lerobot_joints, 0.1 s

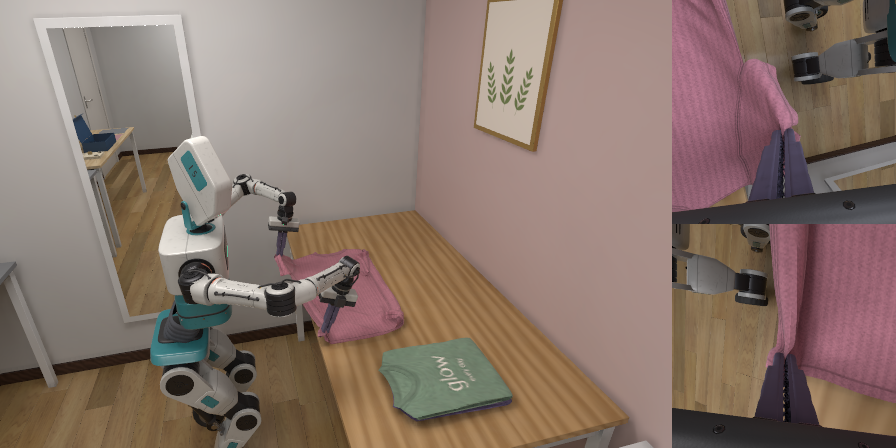R joints 96 39 -101 78 109 -100 -51, 460 -254 57, -34 1 -94, 94 -1 -34, 3. L joints 111 52 -102 113 114 -96 -30, 358 227 125, -21 0 -98, -98 0 21, 3. Torso joints 281. Base. Camera 234 -1458 1050, 20 88 -43, 97 -24 -3
{"right_j1.pos": 96.4, "right_j2.pos": 39.4, "right_j3.pos": -101.4, "right_j4.pos": 78.0, "right_j5.pos": 109.0, "right_j6.pos": -99.6, "right_j7.pos": -51.4, "right_grip.pos": 2, "left_j1.pos": 110.8, "left_j2.pos": 52.4, "left_j3.pos": -101.6, "left_j4.pos": 113.3, "left_j5.pos": 113.8, "left_j6.pos": -96.0, "left_j7.pos": -30.2, "left_grip.pos": 3, "t1.pos": 281.0, "forward.pos": 0.0, "left.pos": 0.0, "turn_left.pos": 0.0}

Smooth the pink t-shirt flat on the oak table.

{"right_j1.pos": 95.7, "right_j2.pos": 36.1, "right_j3.pos": -101.5, "right_j4.pos": 71.9, "right_j5.pos": 110.0, "right_j6.pos": -102.4, "right_j7.pos": -53.9, "right_grip.pos": 2, "left_j1.pos": 110.6, "left_j2.pos": 49.8, "left_j3.pos": -101.1, "left_j4.pos": 107.9, "left_j5.pos": 115.7, "left_j6.pos": -98.5, "left_j7.pos": -32.4, "left_grip.pos": 2, "t1.pos": 281.0, "forward.pos": 0.0, "left.pos": 0.0, "turn_left.pos": 0.0}
